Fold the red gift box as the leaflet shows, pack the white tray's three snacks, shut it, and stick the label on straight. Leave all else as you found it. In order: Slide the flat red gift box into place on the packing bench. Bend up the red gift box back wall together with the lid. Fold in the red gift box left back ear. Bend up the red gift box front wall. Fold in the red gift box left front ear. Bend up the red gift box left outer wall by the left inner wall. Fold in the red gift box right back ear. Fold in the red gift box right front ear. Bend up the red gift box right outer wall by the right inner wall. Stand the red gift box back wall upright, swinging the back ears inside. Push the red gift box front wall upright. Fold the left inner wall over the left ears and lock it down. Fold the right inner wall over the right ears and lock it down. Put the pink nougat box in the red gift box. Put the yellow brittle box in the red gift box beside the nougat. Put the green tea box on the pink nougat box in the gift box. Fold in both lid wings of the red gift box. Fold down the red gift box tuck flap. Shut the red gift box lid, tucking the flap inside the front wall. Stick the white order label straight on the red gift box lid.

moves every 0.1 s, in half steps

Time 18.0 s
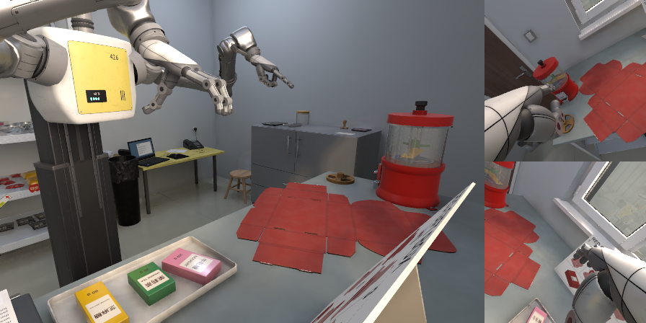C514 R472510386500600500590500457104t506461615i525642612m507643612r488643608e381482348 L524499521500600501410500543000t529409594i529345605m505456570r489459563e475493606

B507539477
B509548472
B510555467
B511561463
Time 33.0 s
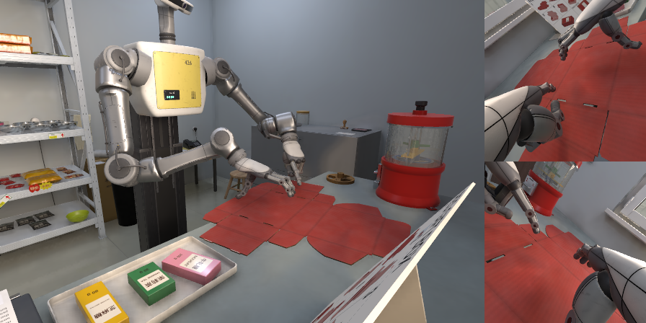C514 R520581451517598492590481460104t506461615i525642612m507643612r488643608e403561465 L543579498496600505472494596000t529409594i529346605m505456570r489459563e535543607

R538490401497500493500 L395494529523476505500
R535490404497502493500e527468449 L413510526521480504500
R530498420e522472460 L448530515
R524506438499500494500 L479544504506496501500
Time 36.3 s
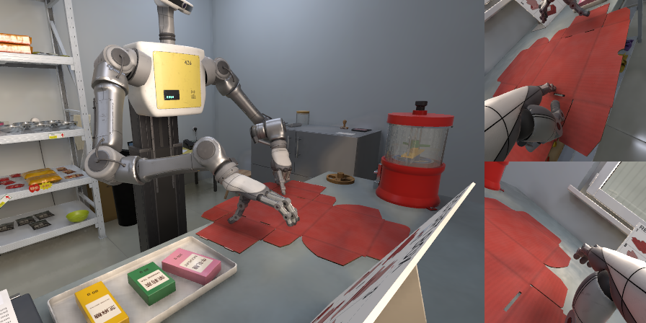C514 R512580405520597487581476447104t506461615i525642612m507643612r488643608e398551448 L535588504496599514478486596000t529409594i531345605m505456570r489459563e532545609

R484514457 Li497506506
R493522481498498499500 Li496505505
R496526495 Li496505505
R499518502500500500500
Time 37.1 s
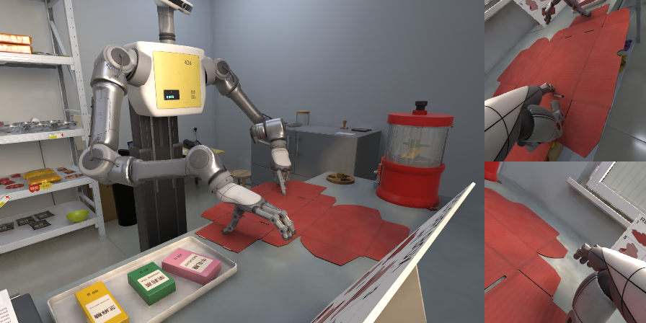C514 R509584400519597488582478447104t506461614i525642612m507643612r488643608e395551447 L535588504496599514478486597000t529409594i528345605m505456570r489459563e532545609

R474508519 Li503506507
R474508519499502497500 Li503506506
R472508518499504497500 Li503505505
R474508519 Li501504504
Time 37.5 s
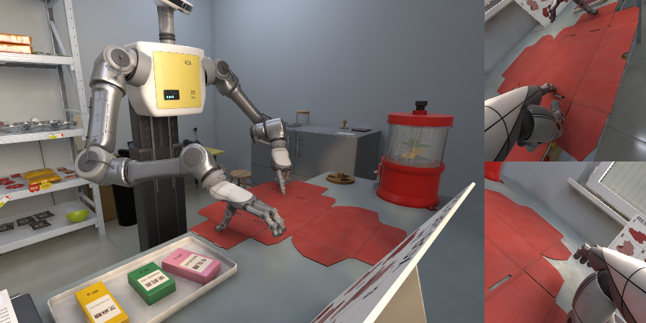C514 R504584404518598487581478446104t506461614i525642612m507643612r488643608e391553449 L535588504496599514478486597000t529409594i530346606m505456570r489459563e532545609

R477508519 Li500503503
R483508513 Li498502502
Li496502502
Li495502502
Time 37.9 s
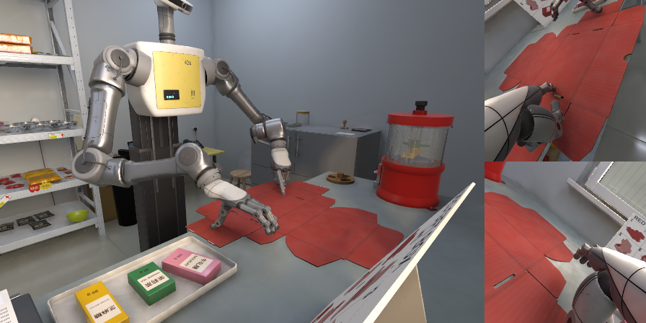C514 R501584406518598487581478446104t506461614i525642612m507643612r488643608e388554450 L535589504496599514478486597000t529409594i529345604m505456570r489459563e532545609

L499504502i494502503
R498504503 L499500502
R497486505 L496478502i496504505
R499468513 L497452501i498505505
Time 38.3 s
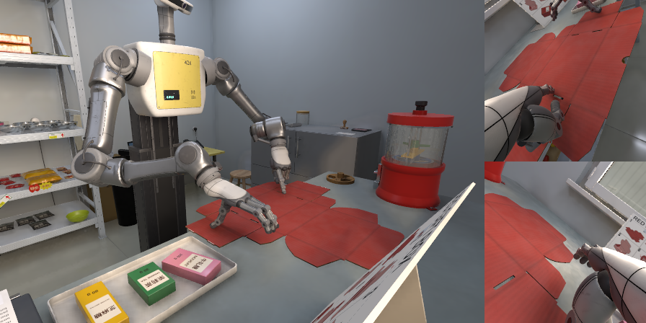C514 R501583406519597487581478446104t506461615i525642612m507643612r488643608e388554450 L534586505496599515478484596000t529409594i525347607m505456570r489459563e533545609

R507468546499498497500e501504506 L509442496500502500500i502502502
R516484585500494500500 L530452490496506500500i504498498
R522498612501492503500 L566482480488510500500i503497496
R526504622501490503500 L597508468479516499500
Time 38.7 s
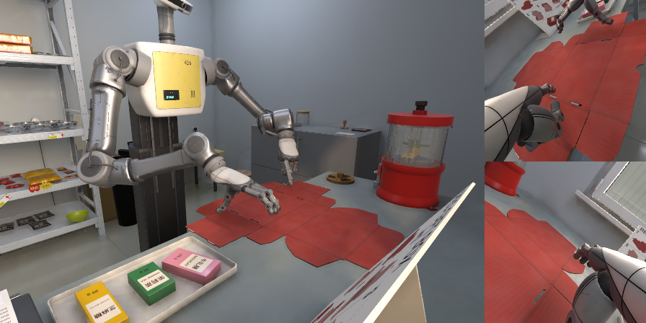C514 R505580424519598488583478449104t506461615i525642612m507643612r488643608e389557455 L544579501497599510484490598000t529409594i528346606m505456570r489459563e539540607

R527504625502490504500 L614520464475520499500i501499498
R526506626502490504500 L619522463473520498500i501499499
R526506626502490504500 L620520461472520499500
R525506623502490504500e533516546 L617522462472520499500
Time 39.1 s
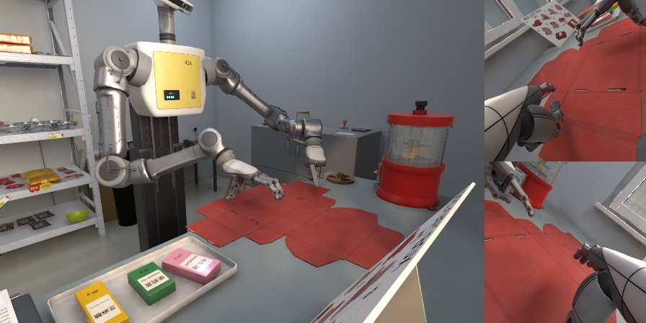C514 R510581451517598490587481455104t506461615i525642612m507643612r488643608e395562466 L569584492497600492499508600000t529409594i529345604m505456570r489459563e545533605

R521504607503490502500 L617522462473520498500
R516502585503492502500 L617522462474520496500e523480425
R507502549 L601518466476516497500
R499500516 L575514473482512498500
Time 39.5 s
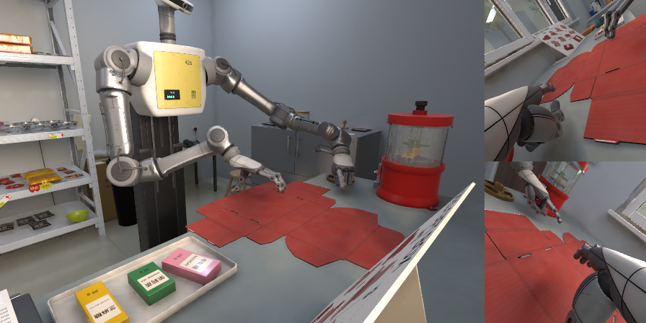C514 R513582466516598492589482458104t506461615i525642612m507643612r488643608e399564474 L590588485495597477512524596000t529409594i529345604m505456570r489459563e550528591

L540506485490506496500
L510498495497502498500
hold
hold
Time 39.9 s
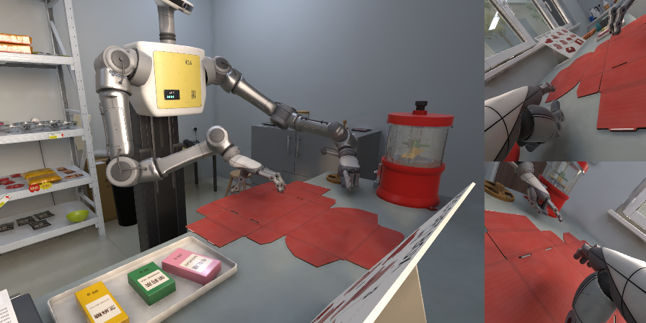C514 R513582466516598493589483458104t506461615i525642612m507643612r488643608e399564474 L595589482495596473515528595000t529409594i529345604m505456570r489459563e550528586

hold
hold
R498500499
R498500499
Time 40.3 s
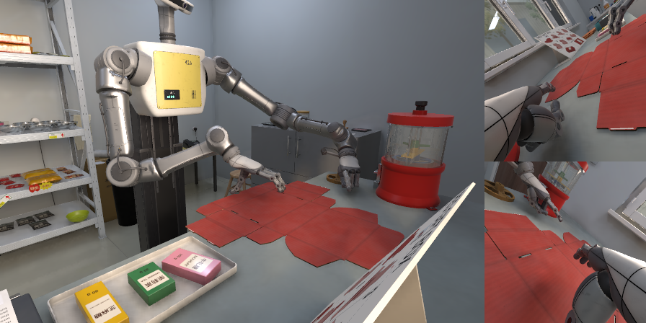C514 R513582466516598493589483458104t506461615i525642612m507643612r488643608e399564474 L595589482495596473515528595000t529409594i529345604m505456570r489459563e550528586

hold
R498498499
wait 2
R496510500494500487500 L498506485500502500500
R494522499488500474500 L498512473500504500500
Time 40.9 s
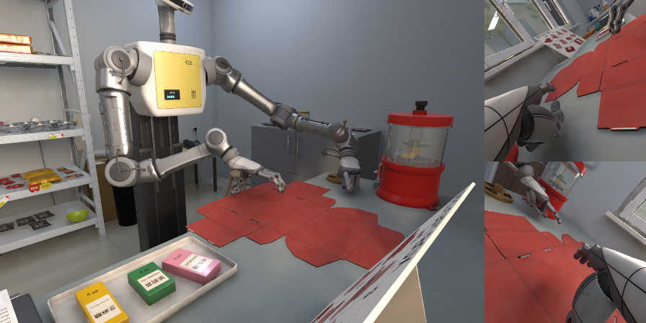C514 R514584466522597490588476459104t506461615i525642612m507643612r488643608e398565474 L595590480495596473516528595000t529409594i529345604m505456570r489459563e550528584

R492530498486500470500 L498508477
R491528499487500471500 L496498488
R494518501493500481500 L491496476501502498500
L484496453
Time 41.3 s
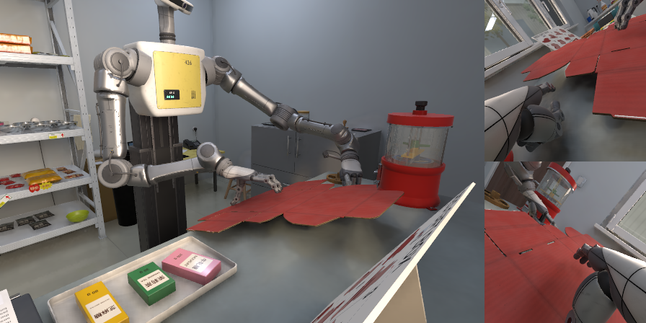C514 R513588465536592483583460461104t506461615i525642612m507643612r488643608e388568482 L595591477495596473517527595000t529409594i529345604m505456570r489459563e550528578

R498502499499500497500 L481498436
L481500436
L480496441498502499500
R499498502500500500500 L482494449
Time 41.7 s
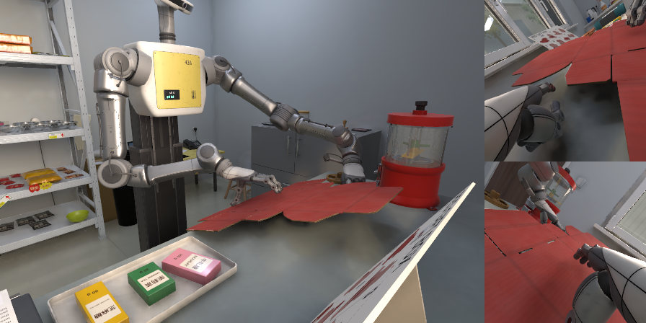C514 R513588465537592483583460461104t506461614i525642612m507643612r488643608e388568482 L591591464494596473518527594000t529409594i529345604m505456570r489459563e548527565

R501502498504500512500 L487496468
R504508498511500523500
R506508499514500530500
R502504501514500530500e553484460
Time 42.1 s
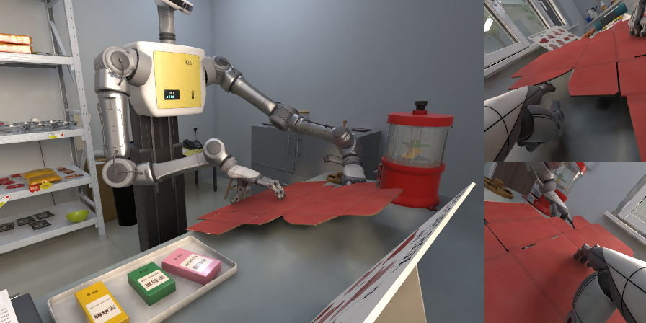C514 R514590465523597489587474459104t506461614i525642612m506643611r488643608e394566478 L590591459494596473518528594000t529409594i529345605m505456570r489459563e547526561

R499504502515500533500 Li499500501
R500506500515500533500e556476455 Li499501502
R500506500515498533500m501498503e556470448 Li499500501
R499508502515498533500m502497504 L496494500497502501500i500499499
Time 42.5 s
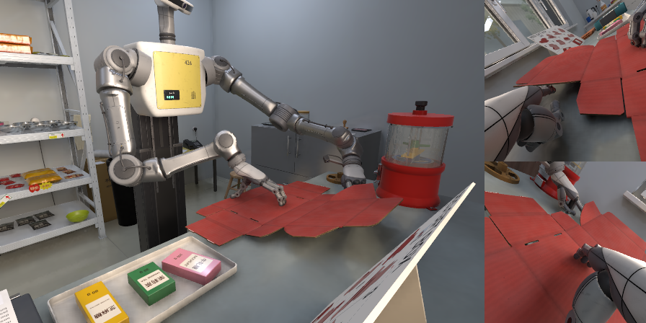C514 R513590465500600500590500457104t506461615i525643611m505645610r488643608e404562469 L590591459495596473519528594000t529409594i528347607m505456570r489459563e547526561

R497508501511500523500e538482476 L488486500489508503500i502496495
R496512502m502496505 L480474502480516506500i503496495
Rm502495505 L471462508481526505500i506496495
Rm503494506 L467452512486532503500i509497495
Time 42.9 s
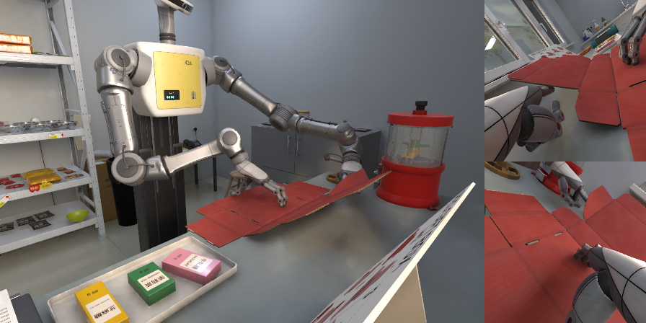C514 R513589466496600501590504457104t506461615i524643611m505646609r488643608e407560466 L586585460488592463529539587000t529409594i527345605m505456570r489459563e547527563

Ri501499502m503493507 L469450516494536501500i511497495
L471450520500536500500i511497495
Ri501498502m503492507 L472452527508534495500i507497495e522466502
Rm503491507 L469450530515530491500i501496495
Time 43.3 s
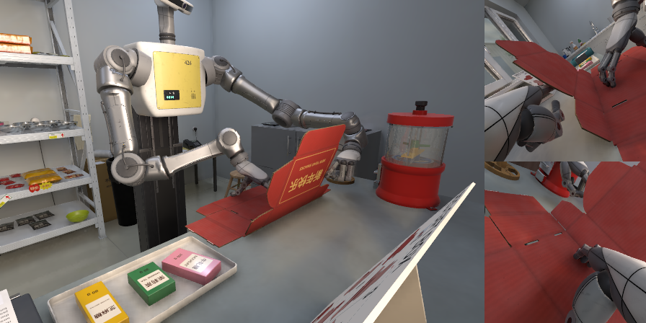C514 R513589466497600501590503457104t506461615i525643612m506645610r488643608e407560466 L580575465481593469550537578000t529409594i536344603m505456570r489459563e551522564

Rm503491507 L468454537520526487500i494496494
Rm503491507 L465460537521524485500i490496494
Rm503490508 L464470539525518482500i490498496
L465476542526512481500i492503503
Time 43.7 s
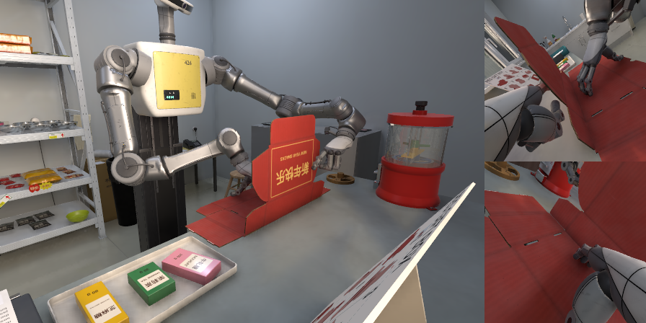C514 R513589466497600501590503457104t506461615i525642612m506645611r488643608e407560466 L574568474489599487564516575000t529409594i522340597m505456570r489459563e555517572

Rm503489508 L464484543525508478500i500508510
Ri499499500 L464490539526504476500i510506509
L467494534526502476500i510505507
Rm503488508 L474498526522502480500i510504506
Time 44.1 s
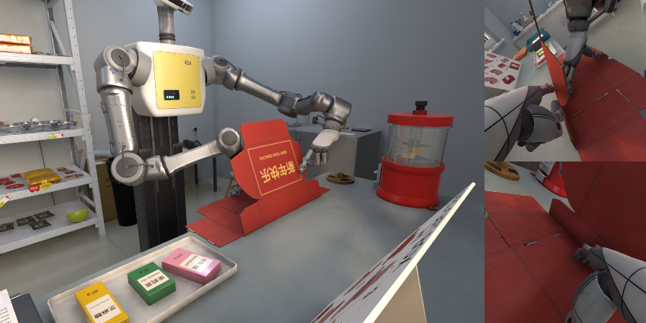C514 R513589466497600501590503457104t506461615i525642612m507645611r488643608e407560466 L567566483506600506567492574000t529409594i527346605m505456570r489459563e558514579

L496506502504500498500i510505505
Rm502487508 L519512477487500513500i510503503
L530514462477500521500i506499498
L531516461475500522500i498496495
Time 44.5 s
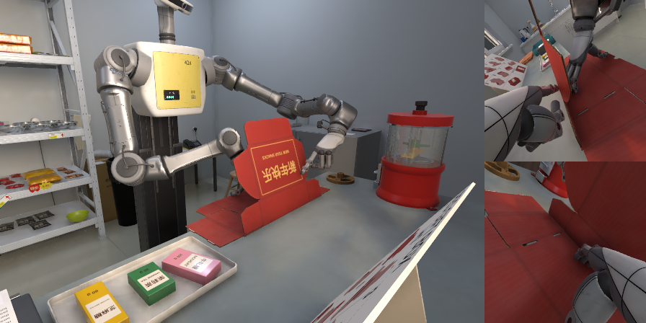C514 R514589466497600501590503457104t506461615i525641612m507644611r488643608e407560466 L571569478496600496566505575000t529409594i536348608m505456570r489459563e557515576

Rm502487508 L530518462475498522500i490495494
Ri500501500 L530522462476496520500i490495494
L529536468475488518500i490496494
Rm501487508 L526550476477480514500i494496494
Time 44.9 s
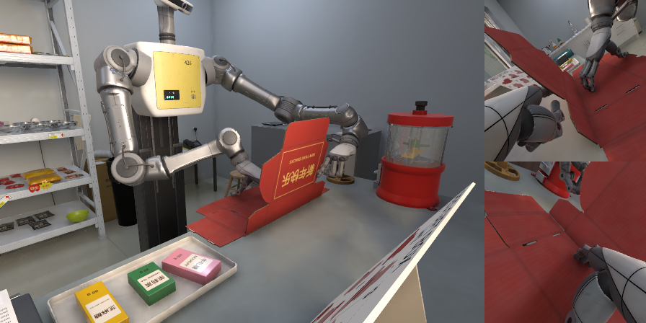C514 R514589466497600501590503457104t506461615i525642612m508643611r488643608e407560466 L577575470482596478559528576000t529409594i522346606m505456570r489459563e553519567

L531556488482476510500i500496495
L537552497489474507500i509496495
L544540516500476500500i511496495
L552526534510480492500i511497495e509492512
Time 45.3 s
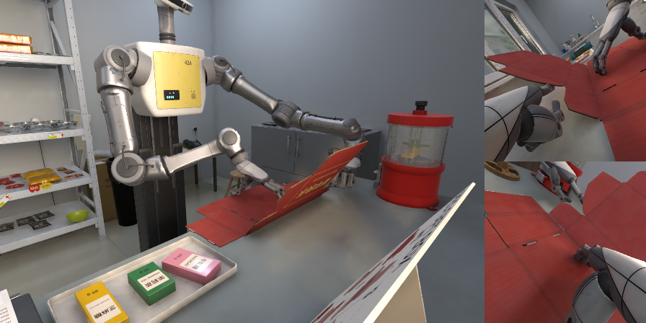C514 R514589466497600501590503457104t506461615i525643612m507643611r488643608e407560466 L586585471483594471544534583000t529409594i531342601m505456570r489459563e550523564

Rm500487509 L553518540515482491500i504497496e513486517
L545512535515484491500i498500499e512488512
L525508520i496501501
Li497504505
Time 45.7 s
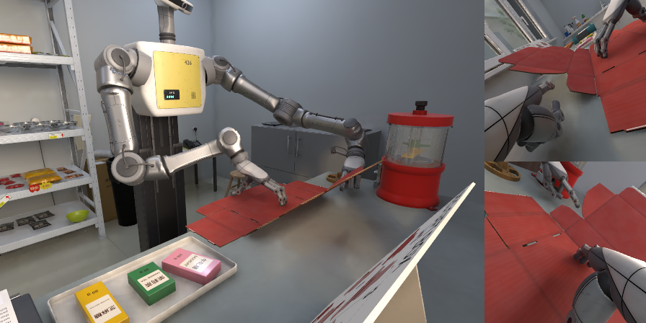C514 R514589466497600501590503457104t506461615i525642612m507643612r488643608e407560466 L594588477490597477538525589000t529409594i530342600m505456570r489459563e552521568

Li498503504
hold
hold
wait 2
L498500499
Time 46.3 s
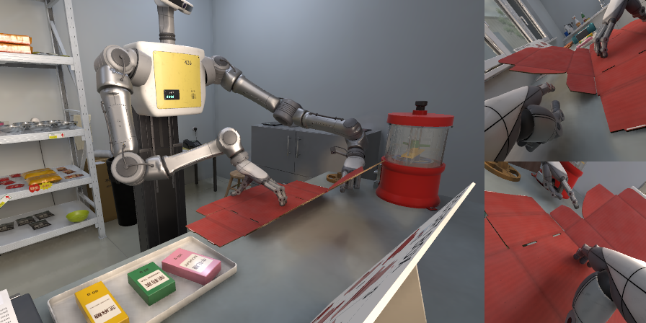C514 R514589466497600501590503457104t506461615i525642612m507643612r488643608e407560466 L594588477490597477538525589000t529409594i529345604m505456570r489459563e552521568

hold
hold
Rm500488508
hold
L499496506508500495500
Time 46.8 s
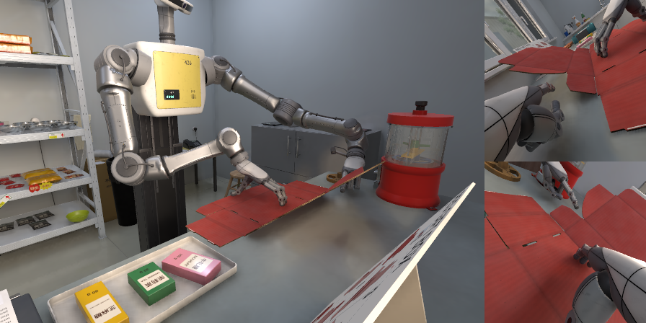C514 R514589466497600501590503457104t506461615i525642612m507642612r488643608e407560466 L594588477490597478538524589000t529409594i529345604m505456570r489459563e552521567

L499490516521502489500
L501484522530506486500
L501482522533508485500
Rm500488508 L493490524529506487500
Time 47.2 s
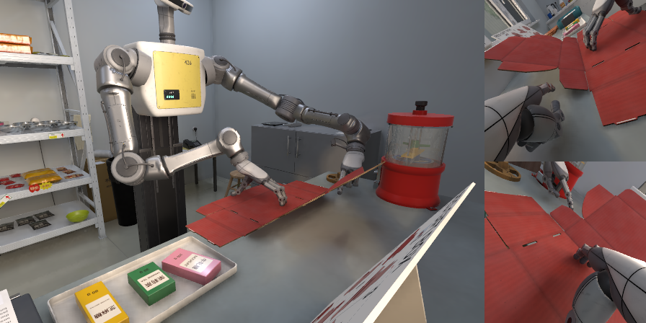C514 R514589466497600501590503457104t506461615i525642612m507642612r488643608e407560466 L595586482500600499543501590000t529409594i529345604m505456570r489459563e555517570

L478500529522504490500
L465496535516502493500
L458478538509498496500
L450464535506496499500i501501501
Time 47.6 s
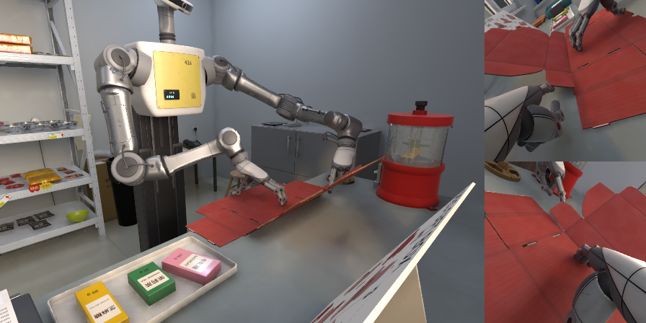C514 R514589466497600501590503457104t506461615i525642612m507642612r488643608e407560466 L589584489505600508543490590000t529409594i527345604m505456570r489459563e557517580

Rm499489508 L444458526503494499500i503501501
L438462513503494499500i505501502
L433470501503494499500i505501501
Rm500489507 L430482492504494500500i504500500e502498513
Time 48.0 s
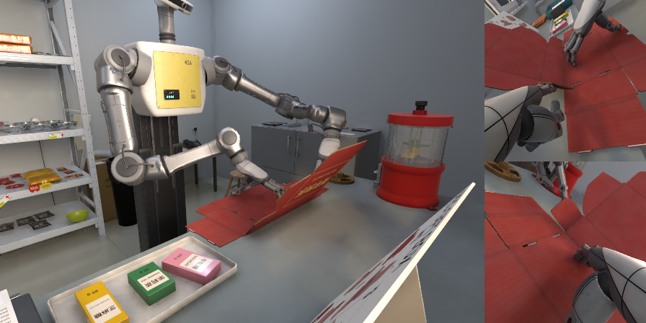C514 R514589466497600501590503457104t506461615i525642612m506642612r488643608e407560466 L575576493506599511538488592000t529409594i531347607m505456570r489459563e557516591

L428492484507494500500i501499498
R494518499 L431500471512496496500i499497495
Rm500490507 L438504455520498494500i497496494
L456508445527498491500i496496494
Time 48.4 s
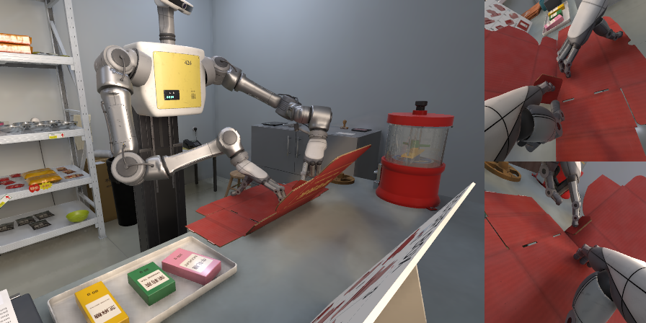C514 R514589466497600501590503457104t506461615i525642612m506642612r488643608e407560466 L562576487508597522534476591000t529409594i529344602m505456570r489459563e557517585

L477512441527500491500i496497497
L493506470513500494500i497502504
Rm500491507 L505492522489500503500i500504505
L525486558473502509500i504505506
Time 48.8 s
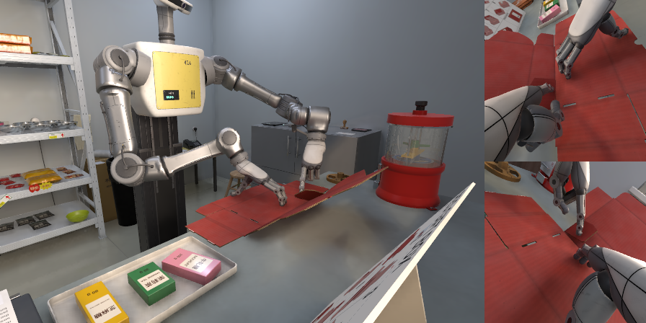C514 R513589466497600501591503458104t506461615i525642612m507642612r488643608e407560466 L561576485510596525534473590000t529409594i526346605m505456570r489459563e556517577

L555488567472504511500i507506507
L557488568476500509500i504501501
L532484581481488507500i500498498
R493510489505492508500 L499482593484480507500i498497496
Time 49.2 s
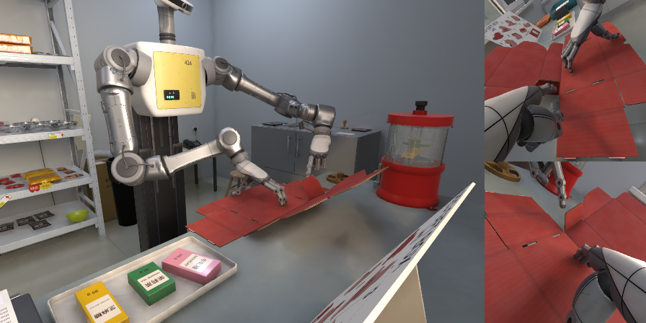C514 R514589466497600501591503458104t506461615i525642612m506642613r488643608e407560466 L570574500503600509531490595000t529409594i531346606m505456570r489459563e557516599

R491496473503478502500 L474486599485476505500
R492486460501468498500m500492506 L451498594489474503500i499499499
R493484458501464498500m499495503 L427512580492474502500
R495486462501464498500m499503497 L411522568493474500500
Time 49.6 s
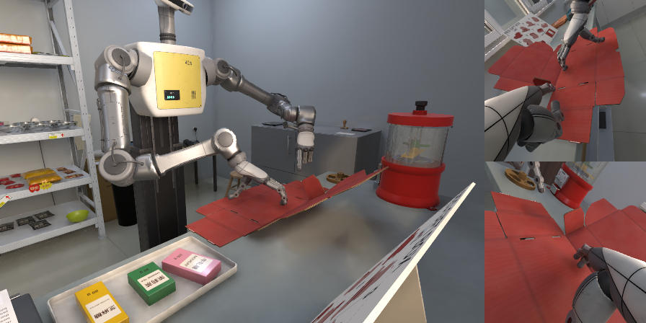C514 R513587458500600500598500480104t506461615i525642612m507634619r488643608e403556457 L559574518501600501513499599000t529409594i529345604m505456570r489459563e550516625

R497492467501462498500m500507494 L407528563494476501500
R496498472500462500500m500508495 L408528561494476501500
R496500472500462500500m500505497 L408530561494476501500
R495498471503462499500 L407530560493476500500e394558569
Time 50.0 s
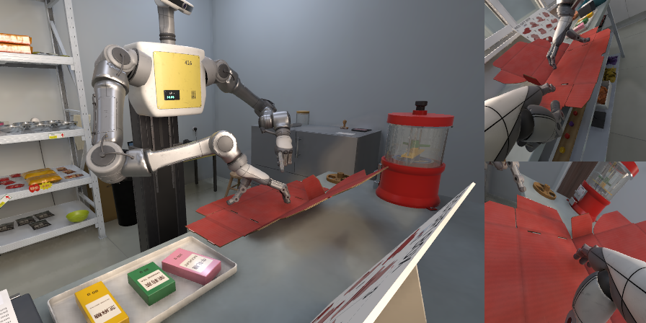C514 R512586452500600499600500509104t506461615i525642612m506642613r488643608e401548445 L540580531501600496496504600000t529409594i529345605m505456570r489459563e534524643

R495498471503462499500 L407530560493476500500e380560565
R495500471500462500500 L405532543496478500500e376568545
R496500472500462500500 L403540516498480499500
R497500470501462498500 L402546487500482500500
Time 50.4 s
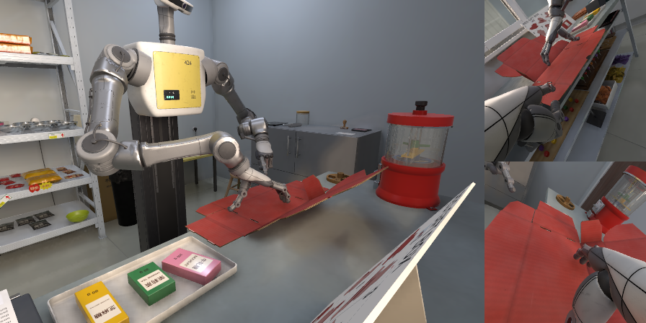C514 R512586446500600499593500537104t506461615i525642612m506643613r488643608e402539434 L520588537501600493480507598000t529409594i529345605m505456570r489459563e508538652

R497500470503462499500 L405548467500484500500
R497504475502464501500 L410546456500488500500
R496514479500470500500 L411542450500488500500
R495524485500478500500 L416534441500490500500
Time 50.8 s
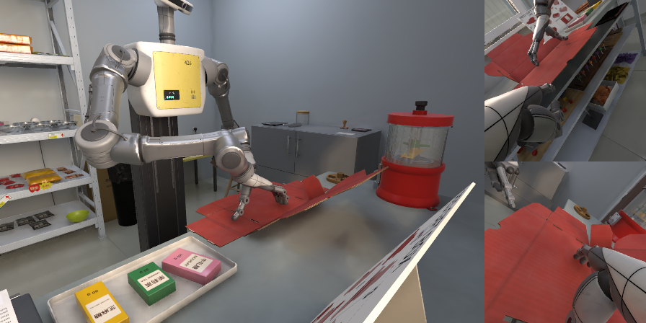C514 R512588441500600500583500556104t506461615i525642612m506643613r488643608e406531429 L504597529502600493471507596000t529409594i529345605m505456570r489459563e484555643

R495530492500486500500 L422522428500492500500
R498526496 L430512419500494500500
R497524498502496501500 L437508416500494500500
Rm501499501 L457506422500496500500
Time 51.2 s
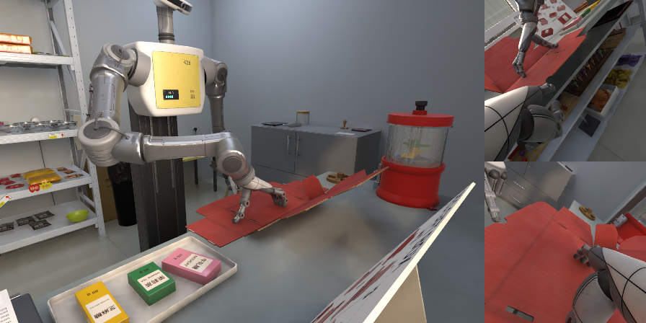C514 R512590440500600499579501561104t506460614i524643612m505644611r488643608e408530429 L487600511502600494466507594000t529409594i529345605m505456570r489459563e468565625

L483500428
L500496451
Rm501498503 L505498477
Ri500499500m501498503
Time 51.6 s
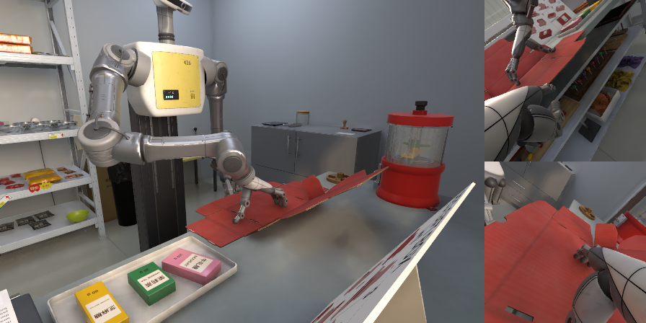C514 R512590440500600499579501561104t506460614i525643612m506644611r488643608e408530429 L487600502502600494466507594000t529409594i530346605m505456570r489459563e467568614

Li499499498
L500498500i498499497
Rt500501501m501497504 Li497498496
Li497496495
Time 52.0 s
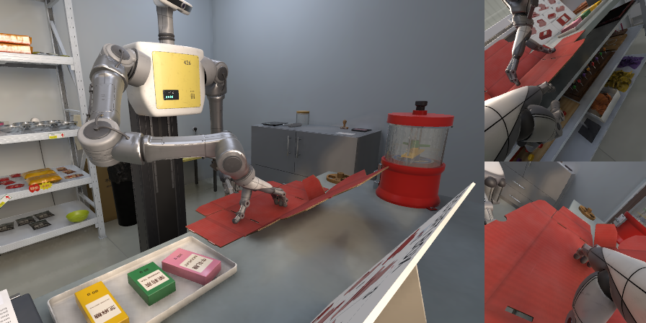C514 R512590440500600499579501561104t506460614i525642611m506644611r488643608e408530429 L486600503503600494466507594000t529409594i528346604m505456570r489459563e467568614

Li498498499
Li498502503
L503492499i499504505
Rm501496504 L505468503502498501500i501504505
